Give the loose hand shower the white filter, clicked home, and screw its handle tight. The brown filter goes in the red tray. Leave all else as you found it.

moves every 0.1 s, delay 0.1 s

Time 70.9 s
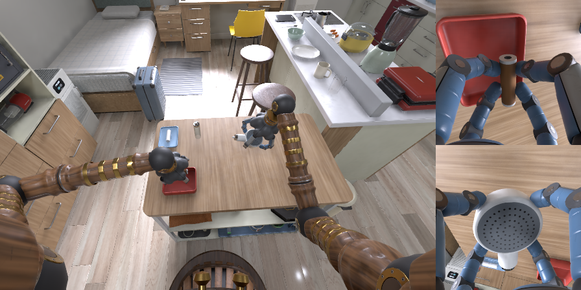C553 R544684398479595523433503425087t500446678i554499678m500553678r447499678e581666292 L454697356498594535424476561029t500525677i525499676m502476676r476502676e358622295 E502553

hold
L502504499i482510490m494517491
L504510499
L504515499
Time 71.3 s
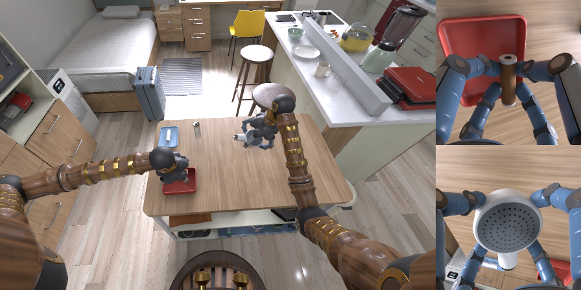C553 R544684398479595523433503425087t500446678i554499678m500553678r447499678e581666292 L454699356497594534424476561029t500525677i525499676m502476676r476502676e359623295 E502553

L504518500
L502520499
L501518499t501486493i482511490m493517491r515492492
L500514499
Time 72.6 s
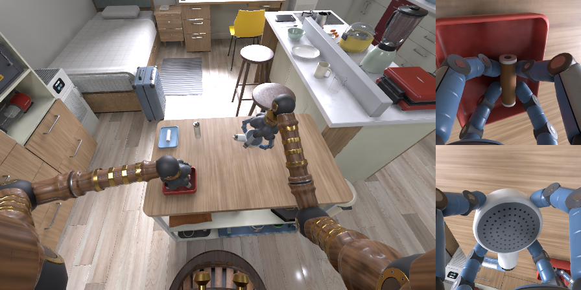C553 R544684398479595523433503425087t500446678i554499678m500553678r447499678e581666292 L455711356497594534424476561031t500526677i526499677m502475677r475502677e362627294 E502553

Lt500502500i501501500m500499500r498499500
L500500499t500502500i502501500m499498500r498499500
L500500499t500505500i505501500m499495500r495499500
L500501499t500507501i507501501m498492501r492498501
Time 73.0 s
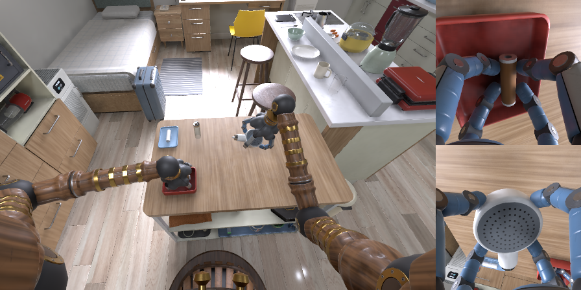C553 R544684398479595523433503425087t500446678i554499678m500553678r447500678e581666292 L455711356497594534424476561036t500529678i529499677m502473677r473502677e362627294 E502553

L501500499t500505501r493499502
L501494499m499495502r496499502
L500487499i504500502m499496502
L500475501500499499500i502500501r499499500e496494501
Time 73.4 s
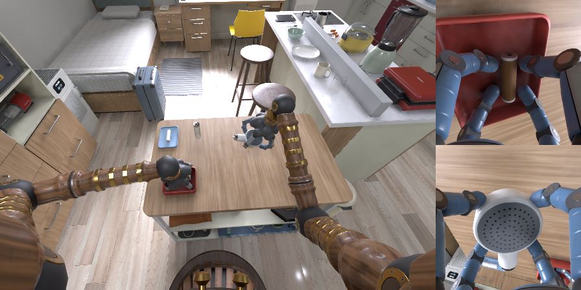C553 R544684398479595523433503425087t500446678i554499678m500553678r447500678e581666292 L455710356497594534424476561049t500535678i534500678m500466678r466501679e361626295 E502553

L499466504501497498500e495494500
L495466513502490494500r499500500
L490471524503482490500
L485478537503475487500
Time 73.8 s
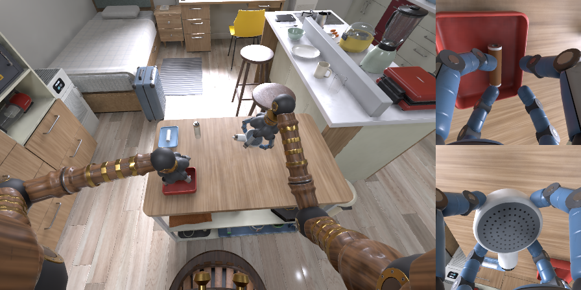C553 R544684398479595523433503425087t500446678i554499678m500553678r447500678e581666292 L453697361500593536417480552051t500535679i536500679m500465679r465500678e359626291 E502553

L482485546502470486500
L480492551501467487500
L480496553500466488500
L480498554499466488500
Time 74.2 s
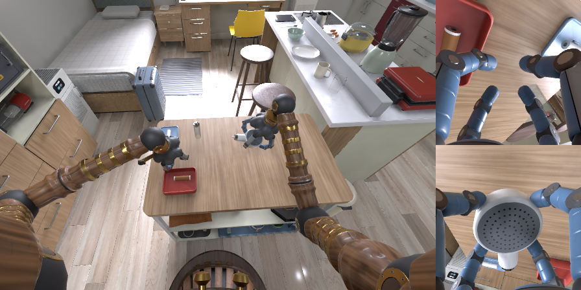C553 R544684398479595523433503425087t500446678i554499678m500553678r447500678e581666292 L445691381501593538400498508051t500535679i536500679m500465679r465500679e365635290 E502553

L480499554499466488500
L480500554499465489500
L480500553499466490500
L482501548496469491500e525495533
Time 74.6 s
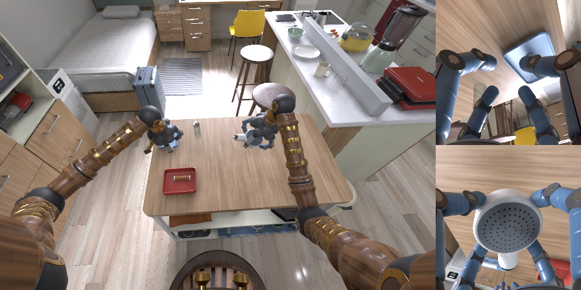C553 R544684398479595523433503425087t500446678i554499678m500553678r447500678e581666292 L435691405499594534411515458051t500535679i536500679m500465679r465500679e376640299 E502553

L484502541493473493500e522487537
L488503530492480496500e519484535
L493503519492487497500
L496501511494492499500
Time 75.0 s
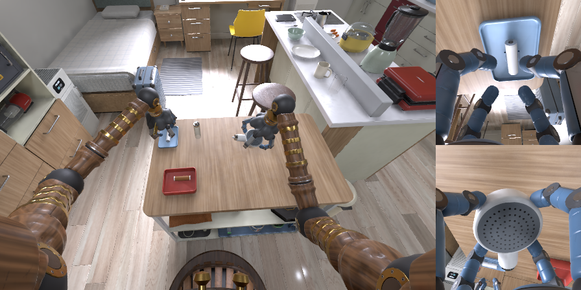C553 R544684398479595523433503425087t500446678i554499678m500553678r447500678e581666292 L428694420499598522433515427051t500535679i536500679m500465679r465500679e384634312 E502553

L498500506496496500500
L500499502499498500500
hold
hold
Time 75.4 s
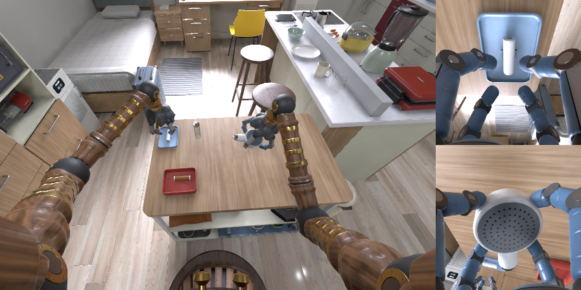C553 R544684398479595523433503425087t500446678i554499678m500553678r447500678e581666292 L427694423499599517438512422051t500535679i536500679m500465679r465500679e386633315 E502553

hold
L500503500498501500500t500503500i502500500m500498500r497500500
L500508502495501500500
L499515505492501500500r498500500
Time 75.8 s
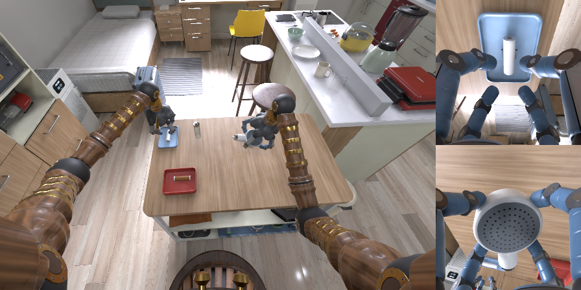C553 R544684398479595523433503425087t500446678i554499678m500553678r447500678e581666292 L427695423499599515437511423053t500536679i537500679m500464679r463500679e387631318 E502553

L499521506490501499500
L500522504491501499500
L500519502494501500500
L500518499
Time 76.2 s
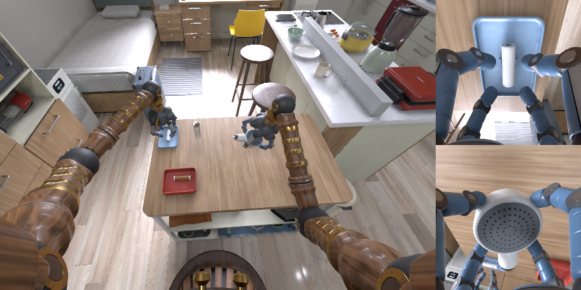C553 R544684398479595523433503425087t500446678i554499678m500553678r447500678e581666292 L427705425500600501436501423055t500538679i537500679m500463679r462500679e395628325 E502553

L500518498
L501515498
L500510499
hold
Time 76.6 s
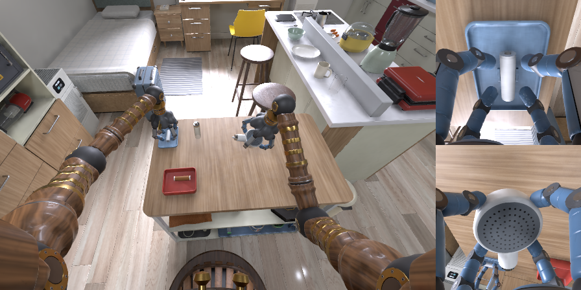C553 R544684398479595523433503425087t500446678i554499678m500553678r447500678e581666292 L427712425500600500436500423055t500538679i537500679m500463679r462500679e397630325 E502553

hold
L501499499
hold
Lt500498500i497500500m500503500r502500500
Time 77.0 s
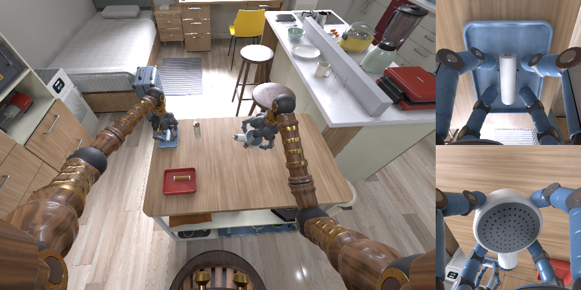C553 R544684398479595523433503425087t500446678i554499678m500553678r447500678e581666292 L427713425500600500436500423055t500538679i537500679m500463679r462500679e397630325 E502553

Lt500496500i495500500m500505500r504500500
Lt500496500i495500500m500505500r504500500
L500499498t500496500i495500500m500505500r504500500
Lt500496500i495500500m500505500r504500500
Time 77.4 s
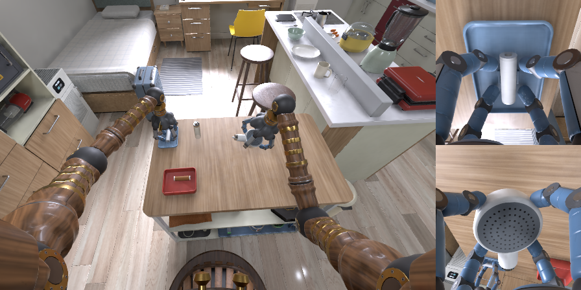C553 R544684398479595523433503425087t500446678i554499678m500553678r447500678e581666292 L427713425500600500436500423046t500533679i532500679m500468679r466500679e397630325 E502553

Lt500496500r504500500
Lt500499500i497500499m500503499r502500499
Lt500494497i489500495m500511495r510500496
Lt500488495i482500491m500518491r517500492
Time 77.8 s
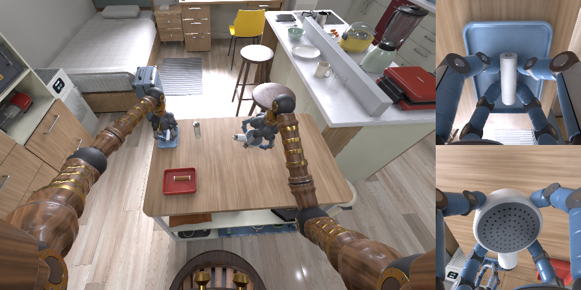C553 R544684398479595523433503425087t500446678i554499678m500553678r447500678e581666292 L427713425500600500436500423037t500529678i527500678m500473678r471500678e397630325 E502553

Lt500486493i480500490m500521489r520500490
Li481501490r519498490
Lt500491495i485505492m496513493r514495493
Lt500497499i493507497m496504499r505493498
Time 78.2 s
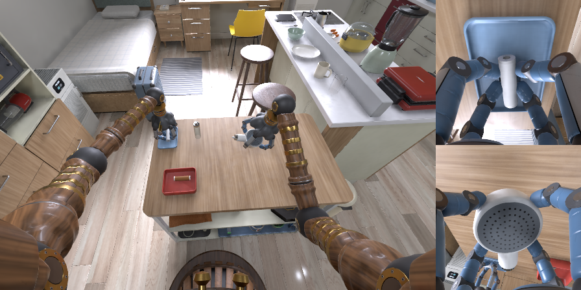C553 R544684398479595523433503425087t500446678i554499678m500553678r447500678e581666292 L427713425500600500436500423026t500525676i523496676m502480675r477504675e397630325 E502553

L500497499t500495498i489508495m496506498r508493497
R500499499 L500492499t500489495i482508491m497513494r514494493
R498499499 L501486499t500488494i481508490m497515492r515495492
R496498499501500499500 L501478499m496515492e496491505
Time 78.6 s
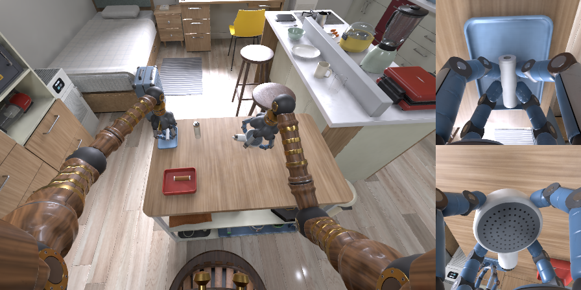C553 R544684398479595523433503425087t500446678i554499678m500553678r447500678e581666292 L427710425500600500436500423026t500525677i522497676m502480676r478502675e396630325 E502553

R494498500501500498500 L501472498501501500500i482510489m495515492e493490504
R492497500501500497500 L504471496504504500500m494515492r515493492e489495497
R490497500501500497500 L509473493508508501500
R487497500501500497500 L515476489513514502500i482511489m493515492r515492492
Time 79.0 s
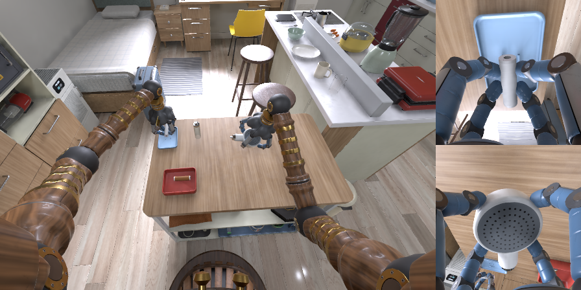C553 R540684398482595524434506425087t500446678i554499678m500553678r447500678e579666293 L429699424499600507431504427026t500525677i522497676m503479676r477503676e390629321 E502553

R487497501501500497500 L519479485517520503500
R485497501501500496500 L526481479517525506500i481512489m492515492r515491492
R483497501501500495500 L533483473516529509500e482509477
R484497502501500495500 L538485469514532512500i481513489m491515492r516489491e483502484
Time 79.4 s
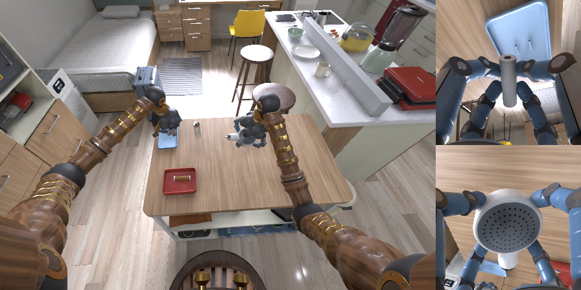C553 R534683399488596525434511426087t500446678i554499678m500553678r447500678e577665296 L439690417497595532410512459026t500525677i523497676m503479676r477503676e381635309 E502553

R486497502502500496500 L539486466512533514500e486496491
R487498501502500497500 L542486465510533516500i481514488m490515491e489489500
R489498501501500497500 L544487465509534518500
R491497501 L546490469507534520500
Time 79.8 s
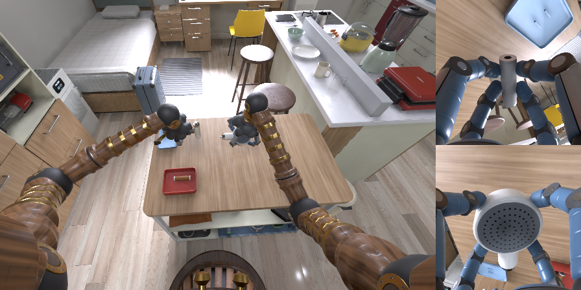C553 R528682400494596527435517426087t500446678i554499678m500553678r447500678e575663299 L457684403496587550401490509026t500525677i523498676m503479676r477503676e375631308 E502553

R492497501501500498500 L547492476506532521500t501488493i481515488m489515491r516487490
R494498500501500498500 L544496486503527518500
R495499500 L537500495500521514500
R497499499 L525500500499514509500t501488494m488515492r516487491
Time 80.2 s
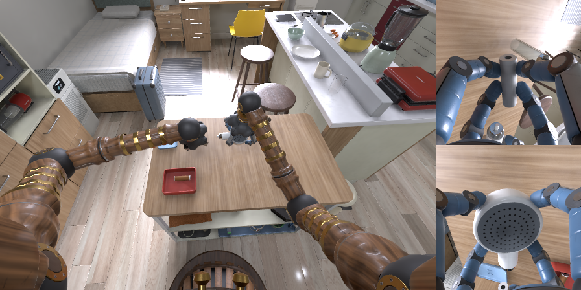C553 R525682401497596528435519426087t500446678i554499678m500553678r447500678e573662301 L475682397495583556419464546027t500525676i523498676m503479676r476503676e382621322 E502553

R498498499500500499500 L515500500499509505500
L507499499499505502500
L502499499t501488493m487515491r516486490
hold
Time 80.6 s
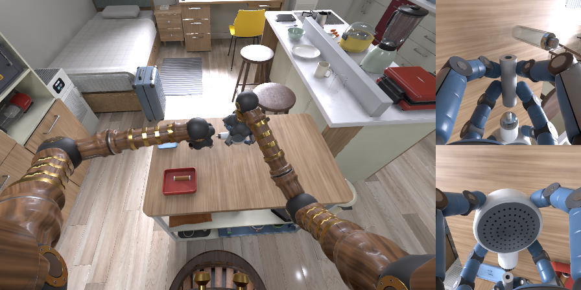C553 R524681401498596528435520426087t500446678i554499678m500553678r447500678e573662302 L480682397495583556425460553027t500525676i523498676m503479676r476503676e384618325 E502553

hold
L507499500500500501500t501488494m486515491r517485490
L513500500500501501500
L514500500500501501500
